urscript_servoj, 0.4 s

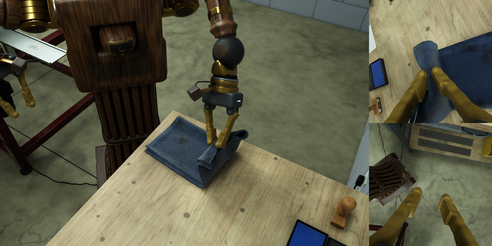R joints 140 60 60 117 -67 -77 12, 418 -252 1056, 20 17 -97, 64 -77 0, 31. L joints 146 0 -2 96 42 -22 -92, 599 198 1011, 52 -23 -82, -74 -60 -30, 6. Torso joints 339. Camera 1077 12 1596, -68 15 -72, 22 97 0
servoj([2.4357, 1.0387, 1.0464, 2.0482, -1.1639, -1.3425, 0.2150]) # right
rq_move(176) # right
servoj([2.5558, -0.0042, -0.0273, 1.6820, 0.7407, -0.3874, -1.6129]) # left
rq_move(241) # left
set_torso([0.339])

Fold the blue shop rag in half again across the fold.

servoj([2.4356, 1.0390, 1.0463, 2.0488, -1.1653, -1.3411, 0.2157]) # right
servoj([2.6495, 0.0179, 0.3244, 2.1583, 0.6985, 0.4015, -1.6320]) # left
rq_move(245) # left
